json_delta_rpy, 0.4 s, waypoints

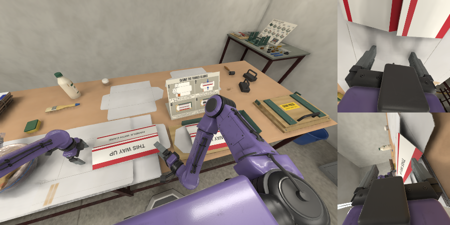R 375 -43 934, 87 45 -17, -13 -11 -98, 94. L 507 399 862, 0 0 -100, -100 4 0, 93. Base. Head -17 50. Camera 122 -24 1545, 62 -19 -76, -29 -96 0

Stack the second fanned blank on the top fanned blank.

{"right": {"position": {"x": -29.3, "y": -11.5, "z": -14.7}, "rotation": {"roll": 2.6, "pitch": 3.4, "yaw": -20.4}}, "left": {"position": {"x": -0.9, "y": 1.6, "z": -8.2}, "rotation": {"roll": 0.0, "pitch": 0.1, "yaw": -0.1}, "grip": 1.00}}
